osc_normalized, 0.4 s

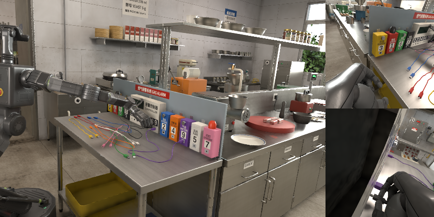R 376 -804 36, 19 -33 -92, -48 -85 21, 1, tips 19 35 106, 19 56 107, 7 45 63, -11 43 55, -23 42 51. L 574 -17 134, -47 -47 -74, -71 70 0, 13, tips 15 -27 124, 15 -66 125, 6 -44 74, -10 -41 66, -21 -39 59. Base. Camera -1091 -1431 526, 92 34 -21, 36 -93 6

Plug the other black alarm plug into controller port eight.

[0.006, -0.013, 0.001, 0.000, 0.000, -0.019, 0.99, 0.000, 0.000, 0.000, 0.000, 0.000, 0.000, 0.000, 0.000, 0.000, 0.000, 0.000, 0.000, 0.000, 0.000, 0.000, -0.001, 0.002, 0.001, 0.000, 0.000, 0.000, 0.72, 0.000, 0.000, 0.000, 0.000, 0.000, 0.000, 0.000, 0.000, 0.000, 0.000, 0.000, 0.000, 0.000, 0.000, 0.000, 0.000, 0.000, 0.000]
